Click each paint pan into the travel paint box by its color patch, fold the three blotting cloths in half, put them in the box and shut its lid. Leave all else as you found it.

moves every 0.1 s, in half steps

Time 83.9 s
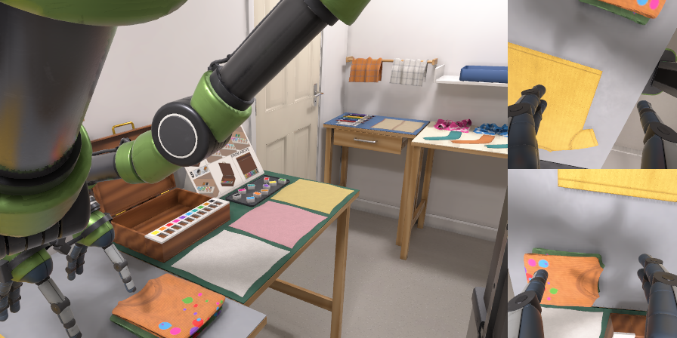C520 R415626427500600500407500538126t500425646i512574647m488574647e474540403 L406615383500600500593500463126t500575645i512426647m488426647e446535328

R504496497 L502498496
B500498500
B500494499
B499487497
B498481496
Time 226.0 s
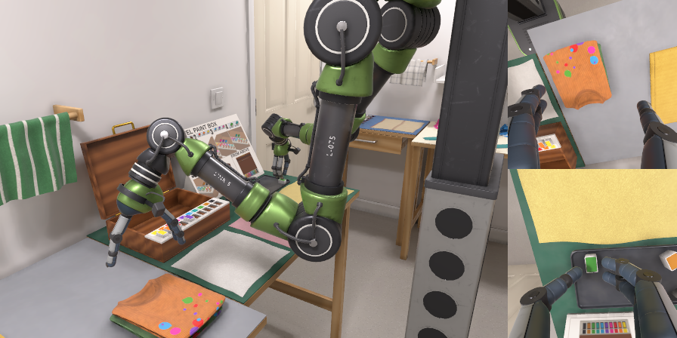C520 R525650642500600499448499415028t500477645i512522647m488522647e565581557 L440610430500600500420500440126t500575645i512426647m488426647e527597423

hold
hold
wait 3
R500498497
R499498496
hold
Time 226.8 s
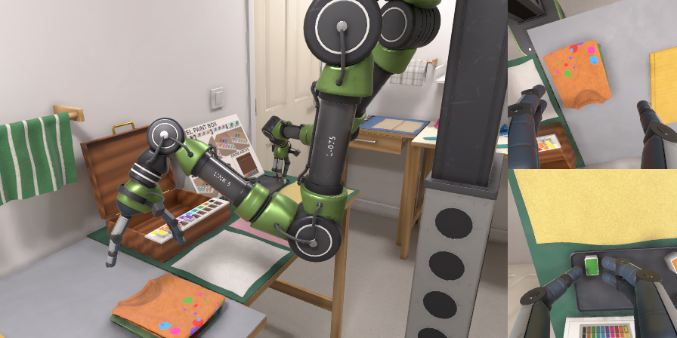C520 R525652642500600500448500415028t500477645i512522647m488522647e565580557 L440610430500600500420500440126t500575645i512426647m488426647e527597423

hold
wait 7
R501500499
R501504501
R501506501
R503506503
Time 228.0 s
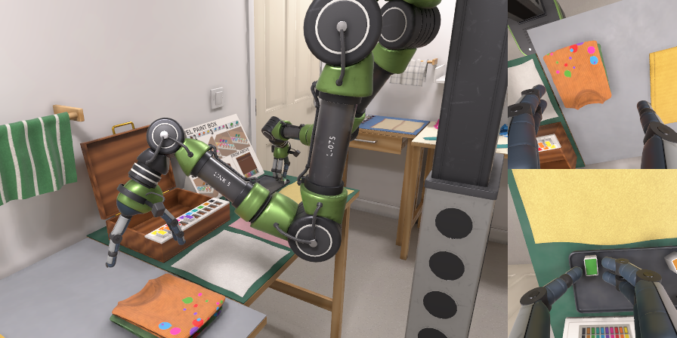C520 R525653642500600500448500415028t500477645i512522647m488522647e564580558 L440610430500600500420500440126t500575645i512426647m488426647e527597423

R503506500
R503506500501500501500
R501508499
R501508499
hold
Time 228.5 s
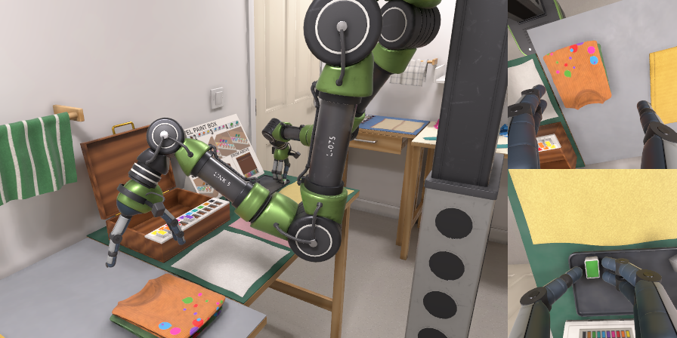C520 R525655643500600500448500415028t500477645i512522647m488522647e564580558 L440610430500600500420500440126t500575645i512426647m488426647e527597423

hold
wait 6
Rt500502500i500497500m500497500
Rt500504500i500495500m500495500
Rt500504500i500495500m500495500
Rt500504500i500495500m500495500
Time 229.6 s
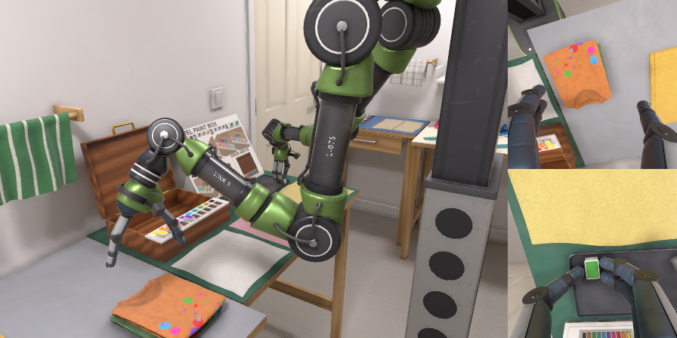C520 R525655643500600500448500415021t500480645i512518647m488518647e564580558 L440610430500600500420500440126t500575645i512426647m488426647e527597423

Rt500504500i500495500m500495500
Rt500504500i500494500m500495500
Rt500502499i500498499m500498499
Rt500508497i500494497m500494497
Rt500514494i500490495m500490495
Rt500516493i500488495m500488495
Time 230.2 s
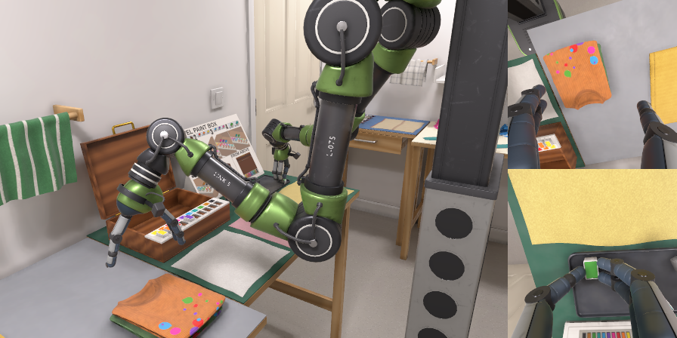C520 R525655643500600500448500415015t500482645i512515646m488515646e564580558 L440610430500600500420500440126t500575645i512426647m488426647e527597423

hold
hold
hold
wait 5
R501492499
R501484499
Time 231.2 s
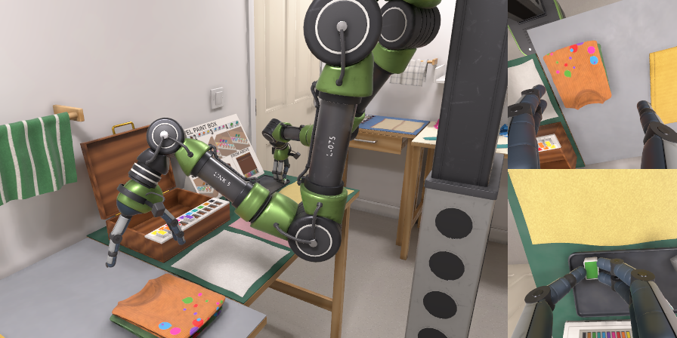C520 R525655643500600500448500415015t500483644i512515646m488515646e564580558 L440610430500600500420500440126t500575645i512426647m488426647e527597423

R501476499
R499466493
R485446475
R468426451
R451420426
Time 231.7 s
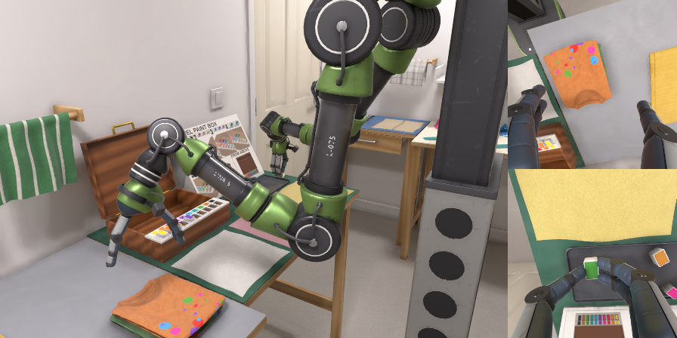C520 R523647640500600500448500415015t500483644i512515646m488515646e565582555 L440610430500600500420500440126t500575645i512426647m488426647e527597423

R439428407
R430444398499502499500
R425458392
R424468391
R425474389499502501500
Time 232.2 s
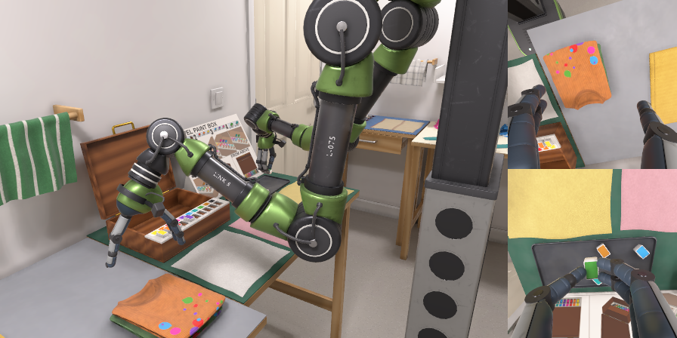C520 R507635618500600501447501415015t500483644i512515646m488515646e562585545 L440610430500600500420500440126t500575645i512426647m488426647e527597423

R424478388499502501500
R422482389
R422484389
R422488389499502499500
R422490389
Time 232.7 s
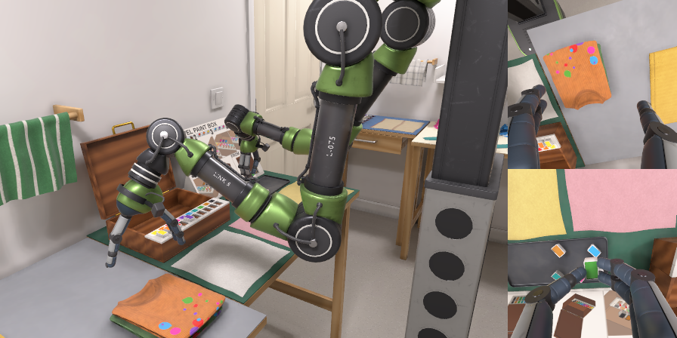C520 R491632595500600501446501416015t500483644i512515646m488515646e557586537 L440610430500600500420500440126t500575645i512426647m488426647e527597423

R422494387
R422496387499502501500
R424498388
R422500389
R424502388
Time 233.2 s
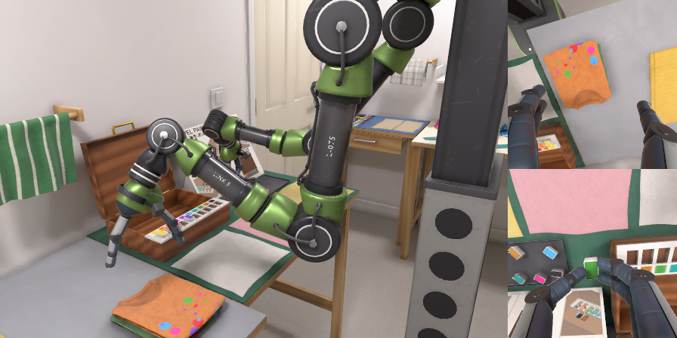C520 R474632572500600500445500416015t500483644i512515646m488515646e548583530 L440610430500600500420500440126t500575645i512426647m488426647e527597423

R424504388
R424506388500502500500
R424510388
R429514394
R451520423
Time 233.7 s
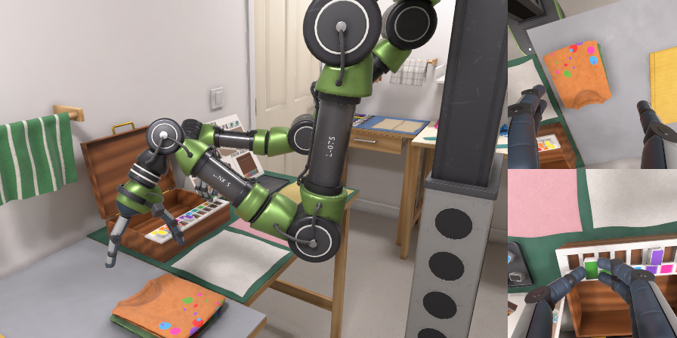C520 R458634549501600501444501417015t500483644i512515646m488515646e535575523 L440610430500600500420500440126t500575645i512426647m488426647e527597423

R476522459499500501500
R495522486
R501520499
hold
hold
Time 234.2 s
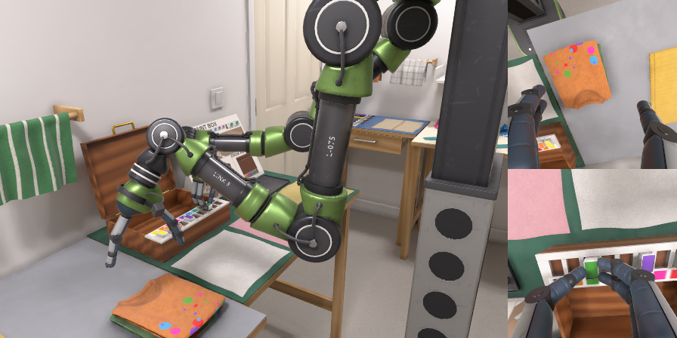C520 R456638546500600500444500417015t500483644i512515646m488515646e532572521 L440610430500600500420500440126t500575645i512426647m488426647e527597423

hold
hold
hold
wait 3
R506500503
hold
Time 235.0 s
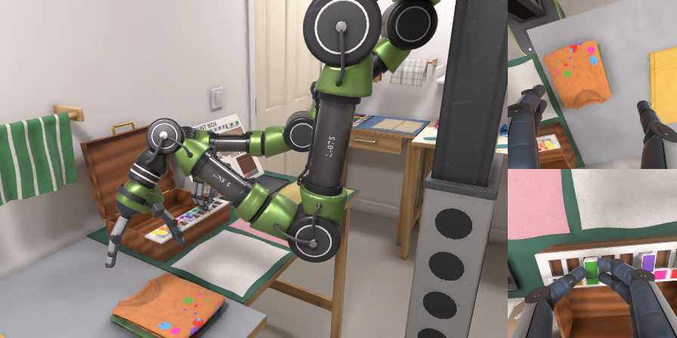C520 R456638546500600500444500417015t500483644i512515646m488515646e532572521 L440610430500600500420500440126t500575645i512426647m488426647e527597423

hold
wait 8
R501498501
R500500500
hold
R501502501
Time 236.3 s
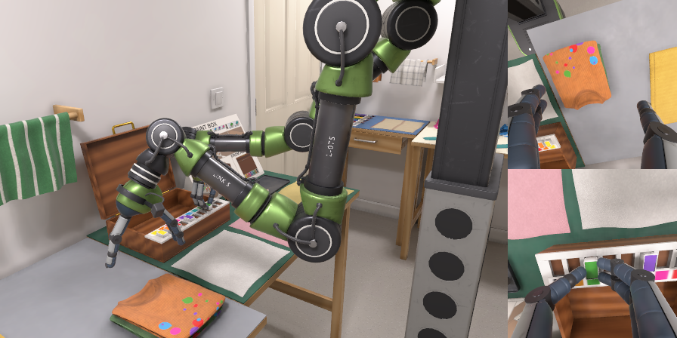C520 R456639547500600500444500417015t500483644i512515646m488515646e532572521 L440610430500600500420500440126t500575645i512426647m488426647e527597423

R503502500
R503504500
R503504500
R503504500
R503504500
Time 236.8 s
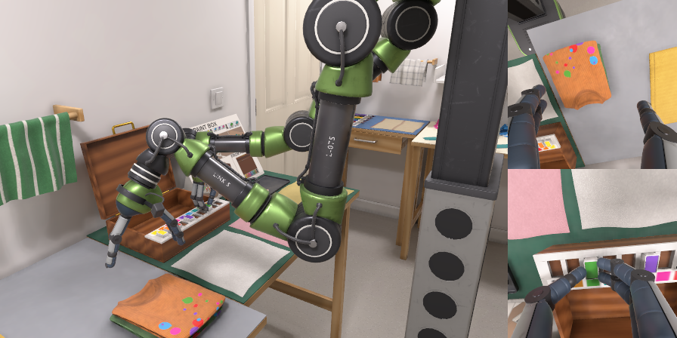C520 R456640547500600500444500417015t500483644i512515646m488515646e532572521 L440610430500600500420500440126t500575645i512426647m488426647e527597423

R503504500
R503504500
R503504500t500514495i500487495
hold
R503506500
